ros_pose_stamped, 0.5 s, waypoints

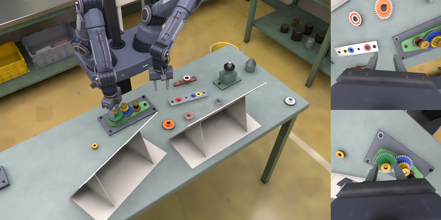R 388 -236 934, 0 0 -100, -61 79 0, 45. L 423 12 982, 0 0 -100, -47 -89 0, 45. Base. Camera 1388 -551 2091, -56 34 -75, 54 84 -3
right_pose: {position: {x: 0.3883, y: -0.2358, z: 0.9336}, orientation: {x: 0.323, y: -0.946, z: 0.001, w: 0.002}}
right_gripper: {position: 0.0450}
left_pose: {position: {x: 0.4230, y: 0.0122, z: 0.9822}, orientation: {x: 0.971, y: -0.240, z: 0.000, w: 0.001}}
left_gripper: {position: 0.0449}
base: {forward: 0.0000, left: 0.0000, turn_left: 0.000}

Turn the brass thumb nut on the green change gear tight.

right_pose: {position: {x: 0.3883, y: -0.2355, z: 0.9339}, orientation: {x: 0.786, y: -0.619, z: 0.001, w: 0.002}}
left_pose: {position: {x: 0.4231, y: 0.0122, z: 0.9823}, orientation: {x: 0.971, y: -0.240, z: 0.000, w: 0.001}}
base: {forward: 0.0000, left: -0.0002, turn_left: 0.000}
